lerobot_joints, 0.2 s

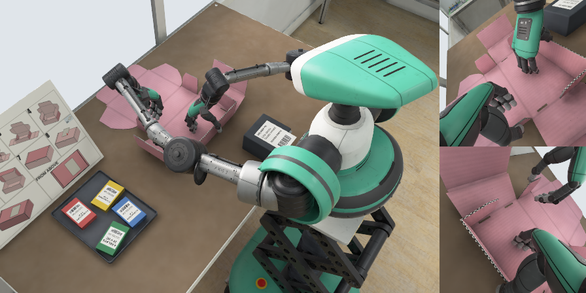R joints 70 18 -67 99 53 -95 50, 452 34 34, -34 -11 -94, 88 32 -35, 82, tips 16 -2 124, 21 95 126, 3 95 125, -12 97 122, -28 97 106. L joints 84 14 -51 39 80 -100 -70, 604 137 72, -12 22 -97, 9 97 21, 37, tips 15 -20 124, 21 -73 126, 4 -73 125, -13 -73 122, -28 -75 109. Torso joints 231. Base. Camera -107 746 1164, 34 -49 -80, -80 -60 3
{"right_j1.pos": 70.0, "right_j2.pos": 18.3, "right_j3.pos": -67.0, "right_j4.pos": 99.3, "right_j5.pos": 52.6, "right_j6.pos": -95.3, "right_j7.pos": 49.6, "right_grip.pos": 86, "right_thumb_x.pos": 15.8, "right_thumb_y.pos": -2.3, "right_thumb_z.pos": 124.0, "right_index_x.pos": 21.1, "right_index_y.pos": 94.6, "right_index_z.pos": 125.8, "right_middle_x.pos": 3.5, "right_middle_y.pos": 95.3, "right_middle_z.pos": 125.2, "right_ring_x.pos": -12.5, "right_ring_y.pos": 96.6, "right_ring_z.pos": 121.6, "right_little_x.pos": -27.7, "right_little_y.pos": 97.0, "right_little_z.pos": 106.1, "left_j1.pos": 83.7, "left_j2.pos": 13.7, "left_j3.pos": -51.2, "left_j4.pos": 38.6, "left_j5.pos": 79.9, "left_j6.pos": -100.0, "left_j7.pos": -70.5, "left_grip.pos": 39, "left_thumb_x.pos": 15.1, "left_thumb_y.pos": -20.4, "left_thumb_z.pos": 124.1, "left_index_x.pos": 20.8, "left_index_y.pos": -72.6, "left_index_z.pos": 125.5, "left_middle_x.pos": 3.8, "left_middle_y.pos": -72.7, "left_middle_z.pos": 125.1, "left_ring_x.pos": -12.6, "left_ring_y.pos": -73.2, "left_ring_z.pos": 121.5, "left_little_x.pos": -27.8, "left_little_y.pos": -75.5, "left_little_z.pos": 109.3, "t1.pos": 230.6, "forward.pos": 0.0, "left.pos": 0.0, "turn_left.pos": 0.0}

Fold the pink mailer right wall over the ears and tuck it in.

{"right_j1.pos": 69.8, "right_j2.pos": 18.0, "right_j3.pos": -67.2, "right_j4.pos": 98.1, "right_j5.pos": 53.1, "right_j6.pos": -95.5, "right_j7.pos": 49.1, "right_grip.pos": 89, "right_thumb_x.pos": 14.3, "right_thumb_y.pos": -0.3, "right_thumb_z.pos": 124.1, "right_index_x.pos": 20.2, "right_index_y.pos": 98.7, "right_index_z.pos": 125.8, "right_middle_x.pos": 3.0, "right_middle_y.pos": 99.6, "right_middle_z.pos": 125.2, "right_ring_x.pos": -12.5, "right_ring_y.pos": 96.4, "right_ring_z.pos": 121.7, "right_little_x.pos": -27.8, "right_little_y.pos": 97.3, "right_little_z.pos": 106.0, "left_j1.pos": 83.5, "left_j2.pos": 13.2, "left_j3.pos": -51.3, "left_j4.pos": 37.2, "left_j5.pos": 79.5, "left_j6.pos": -99.2, "left_j7.pos": -71.6, "left_grip.pos": 39, "left_thumb_x.pos": 15.4, "left_thumb_y.pos": -20.0, "left_thumb_z.pos": 124.0, "left_index_x.pos": 20.8, "left_index_y.pos": -72.8, "left_index_z.pos": 125.6, "left_middle_x.pos": 3.8, "left_middle_y.pos": -72.7, "left_middle_z.pos": 125.0, "left_ring_x.pos": -12.6, "left_ring_y.pos": -73.3, "left_ring_z.pos": 121.5, "left_little_x.pos": -27.8, "left_little_y.pos": -75.6, "left_little_z.pos": 109.3, "t1.pos": 230.3, "forward.pos": 0.2, "left.pos": 0.0, "turn_left.pos": 0.0}
